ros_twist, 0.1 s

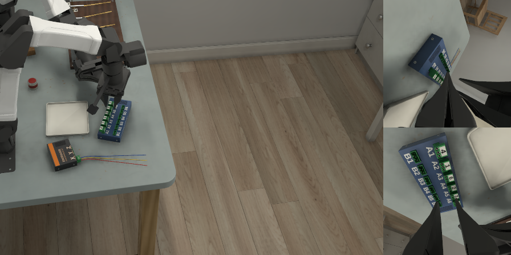R 386 -253 86, 6 25 -97, -91 42 5, 25. L 408 -160 72, 30 -83 -48, 27 -41 87, 0. Camera 279 -1362 1248, 21 63 -75, 97 -22 9

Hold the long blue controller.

right_twist: {linear: {x: 0.010, y: 0.011, z: -0.002}, angular: {x: 0.00, y: 0.01, z: 0.03}}
right_gripper: {position: 0.025}
left_twist: {linear: {x: 0.005, y: -0.001, z: -0.016}, angular: {x: 0.06, y: -0.08, z: -0.07}}
left_gripper: {position: 0.000}
